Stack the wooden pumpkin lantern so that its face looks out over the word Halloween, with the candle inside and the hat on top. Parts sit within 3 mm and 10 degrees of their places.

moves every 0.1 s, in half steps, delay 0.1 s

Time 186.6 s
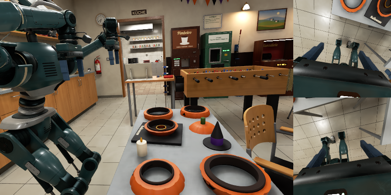C514 R425519413500600500492500400110e400477343 L450510489500600500492500400110e424468559

hold
B503499500
B512495500
B523490499
B534485498
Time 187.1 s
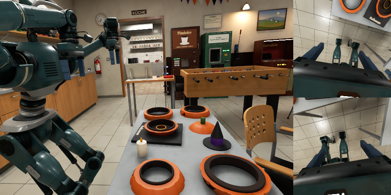C514 R429519411500600499492499400110e405477341 L455510487500600500492500400110e429468557

B543482498
B550479498
B555476498
B557475497
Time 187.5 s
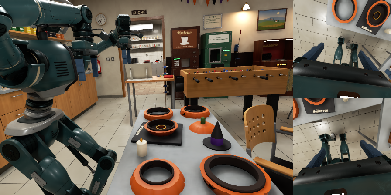C514 R450519399500600499492499400110e425477330 L476510476500600500492500400110e451468546

B557476497
B555477498
B550478498
B544481498
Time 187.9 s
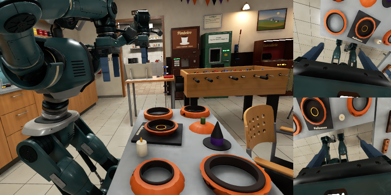C514 R473519386499600500491500400110e447477317 L500510462500600500491500400110e475468533

B535485498
B525489499
B515494500
hold
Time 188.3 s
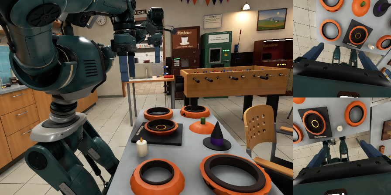C514 R485519380499600500490500400110e458477311 L512510456500600500491500400110e487468526

hold
hold
hold
hold
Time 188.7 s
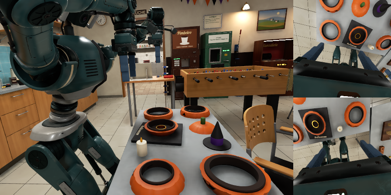C514 R484519380500600500490500400110e458477311 L511510456500600500491500400110e487468527

hold
hold
R505518503500500500460 L500512518500500500460
R510538508500500500460 L501528541500500500460
R515560513500500500460 L501544566500500500460
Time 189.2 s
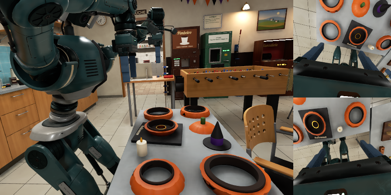C514 R485522380500600500490500400104e460478311 L512512459500600500491500400105e485470530

R516578515502500500461 L500554580500500500460
R513588511e516532500 L499560586500500500460
R510592506 L499564586500500502464
R505594505 L498572582e449544557
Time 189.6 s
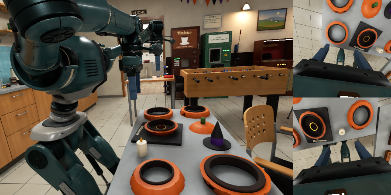C514 R488539383500600500490500400068e464486312 L512524476500600500491500400069e476481545

R500592502 L498578572
R500590500 L500584564
R500582500 L500590555
R500562502 L500596545
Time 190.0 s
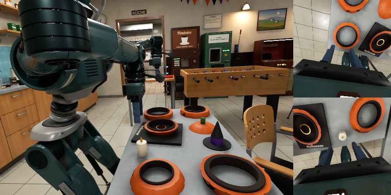C514 R488560383500600500491500400060e467495312 L512542492500600499491499400046e467491554

R500540500 L500600535
R500520500 L499602523
L499596513502500498500e502518500
L499574506
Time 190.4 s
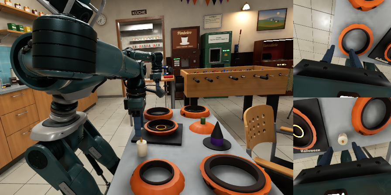C514 R488568383500600500491500400060e468498313 L512564498499600499490499400046e464497556

L500550502
L500524500
L500506500
hold
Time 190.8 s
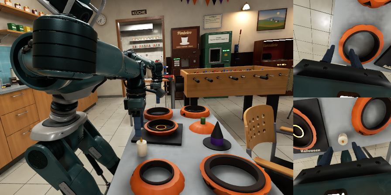C514 R488568383500600500491500400060e468498313 L512573499500600500491500400046e465499556

hold
R503522495e500504500
R505544493e499516496
R503558495e502526502 Le500498500
R500562498e505528503
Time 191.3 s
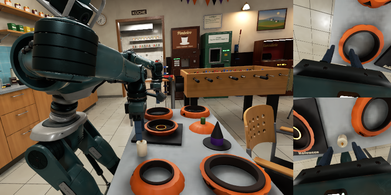C514 R489574382500600500491500400060e468501313 L512573499500600500491500400046e465499556

R500552500e505526503
R500534502502500500500e502514502
R500518502e503506503
Re500506502
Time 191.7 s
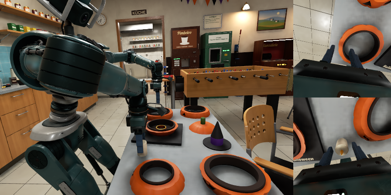C514 R489584382500600500491500400060e469505314 L512573499500600500491500400046e465499556

hold
R500498498500500500468
hold
R500500500
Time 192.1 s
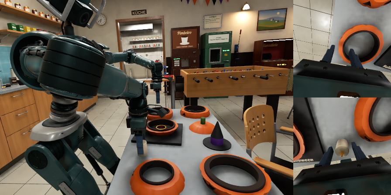C514 R489584382500600500491500400050e469505314 L512573499501600500491500400046e465499556

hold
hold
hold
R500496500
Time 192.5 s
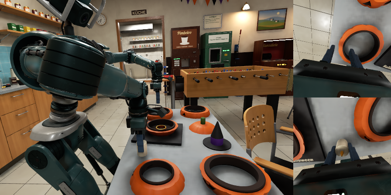C514 R489584382500600500491500400036e469505314 L512573499500600500491500400046e465499556

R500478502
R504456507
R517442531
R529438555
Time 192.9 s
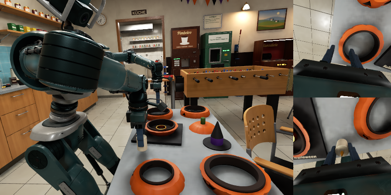C514 R491576385500600501491501400037e471502315 L512573499501600500491500400046e465499556

R540456575
R547478590e568488581
R553486595e566490591
R553486595500500500490 Le500496500
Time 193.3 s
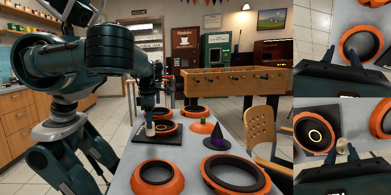C514 R501569404500600500490500400036e485498332 L512573499500600500491500400046e465498556

R547498590
R543512580
R528524551
R511536520
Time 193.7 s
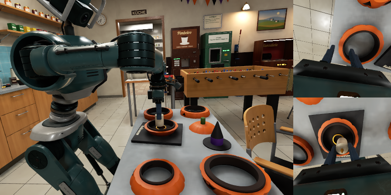C514 R510571421499600500491499400036e493501349 L512573499500600500491500400046e465499556

R505526503
Re500500500
hold
hold
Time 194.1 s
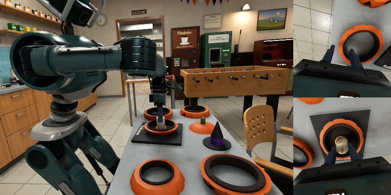C514 R510573421500600499490499400036e493502350 L512573499500600500491500400046e465498556

hold
R502510500
R504514501
R504518501 L502500500
R502522500
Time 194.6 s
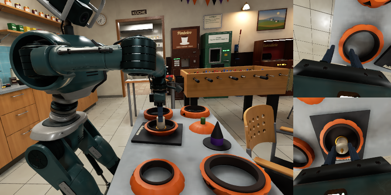C514 R511575422500600500491500400036e493503351 L512573499500600500491500400046e465498556

R502514498
R502512498
R502514498
R502518498
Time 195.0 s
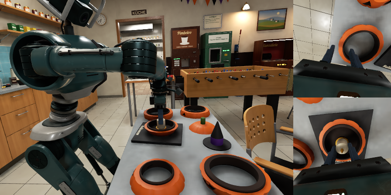C514 R511576422500600500491500400036e493504351 L512573499501600500491500400046e465498556

R502522498
R502500500500500500500
hold
hold
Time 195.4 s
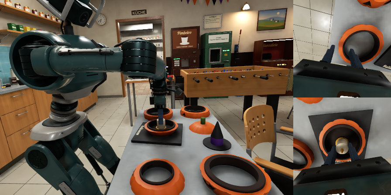C514 R511576422499600499491499400036e493504351 L512574499500600500491500400046e465498556

hold
hold
hold
R500502498
R500504498
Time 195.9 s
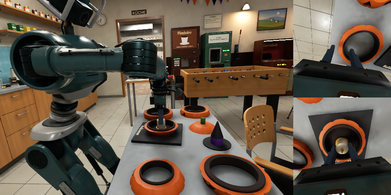C514 R511576422500600500491500400036e493504351 L512573499501600500491500400046e465498556

R500506498
R500508498
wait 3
R502508498
hold
R499508496
R497506497
R498508498
R500508500
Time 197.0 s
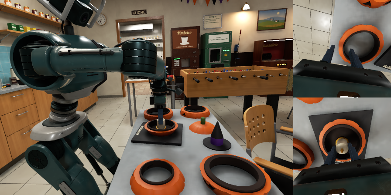C514 R511576422500600500491500400036e493504351 L512573499500600500491500400046e465498556

hold
R498506500
R500508502
R502506500
R504508499
hold
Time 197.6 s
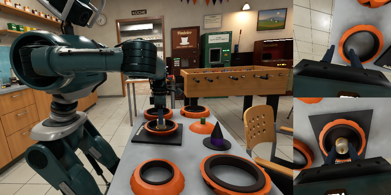C514 R511576422500600499491499400036e493504351 L512573499501600500491500400046e465498556

R503506497
hold
R503506495
R503506493
R501508494
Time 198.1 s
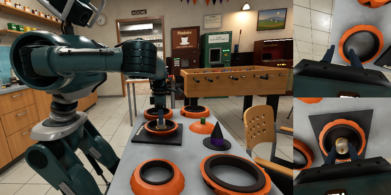C514 R511576422500600500491500400036e493504351 L512573499501600500491500400046e465498556

hold
R499508494
R497508495
R495508497
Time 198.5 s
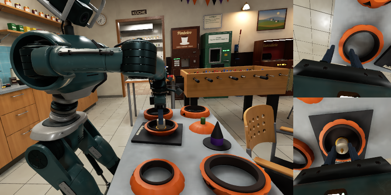C514 R511576422500600500491500400036e493504350 L512573499501600500491500400046e465498556

hold
R493508497
R494508501
R495508503
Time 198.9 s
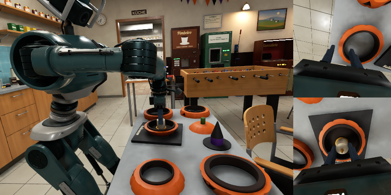C514 R510576422501600499491499400036e493504351 L512573499500600500491500400046e465498556

hold
R497508505
R497508507
R499506506
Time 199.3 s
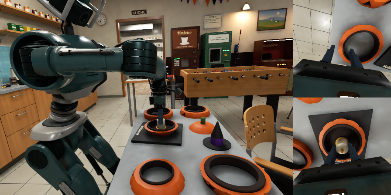C514 R510576422500600499490499400036e493504352 L512573499501600500491500400046e465498555

R500506508
R502506508
R505506505
hold
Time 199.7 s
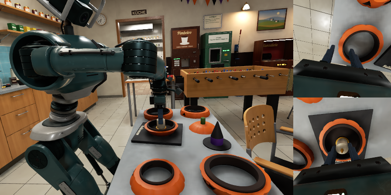C514 R511576422499600498491498400036e494504352 L512573499501600500491500400046e465498556

R507506505
R509506502
R511506502
R508506500
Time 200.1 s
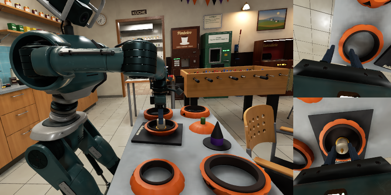C514 R511576422498600499491499400036e493504352 L512573499501600500491500400046e465498556

R506506499
R503506497
R500506498
R499506496500498498500
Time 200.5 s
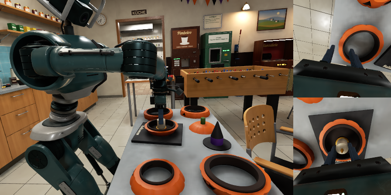C514 R511576422500600500491500400036e493504351 L512573499501600500491500400046e465498556

R497506497
R497506497500498500500
hold
hold
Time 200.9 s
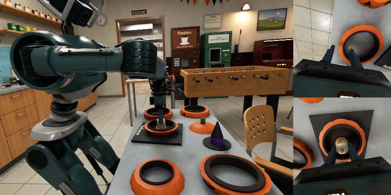C514 R511576422500600500492500400036e493504351 L512573499500600500491500400046e465498556

R497508497
R497508495
R496508493
R494508493
R494508491
hold
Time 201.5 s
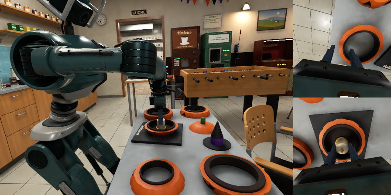C514 R510576422501600501492501400036e493504350 L512573499500600500491500400046e465498556

R490510494
R490510492
R488508492
R486510493
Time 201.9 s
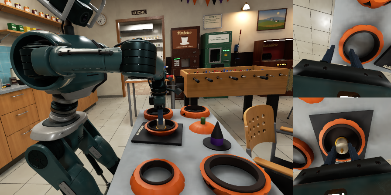C514 R510576421502600501492501400036e493504349 L512573499500600500491500400046e465498556

R487510495
R489510498498500502500
R494510501
R496512501500500500500
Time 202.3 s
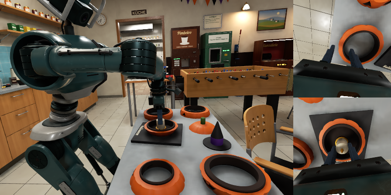C514 R510576421502600501492501400036e493504350 L512573499500600500491500400046e465498555

R496514501502498498500
R500500500500500500500
hold
hold
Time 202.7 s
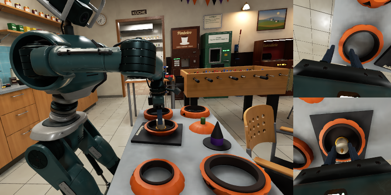C514 R510576421503600501492501400036e493504350 L512573499500600500491500400046e465498556

hold
hold
R502502500499502504500
R502502502497504507500
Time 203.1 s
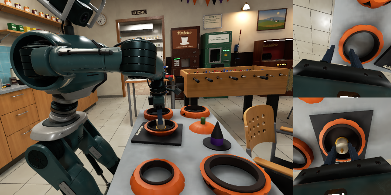C514 R510576422502600500491501400036e493504350 L512573499500600500491500400046e465498556

R502502502497502505500
R500502500498500502518
hold
R500500500
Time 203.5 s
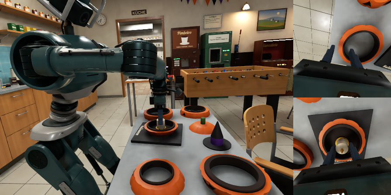C514 R510576422499600499491499400050e493504351 L512573499500600500491500400046e465498556

hold
R502496500
R502480500
R501460496500500500496
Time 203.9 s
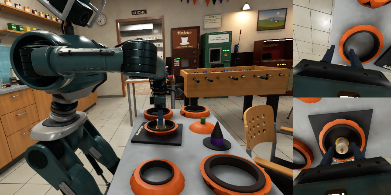C514 R510574422499600499490499400054e493503351 L512573499500600500491500400046e465498556

R509448477500502498500
R518448455
R527472430502504500500
R535500412500506502500
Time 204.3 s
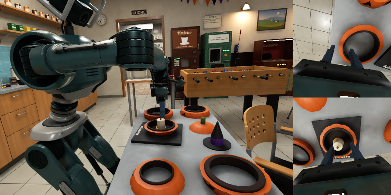C514 R514565412500600500488500401050e490498342 L512573499500600500491500400046e465498556

R538512405500506500500
R538512405500506500500
R536512408500506500500
R538512407500506500500
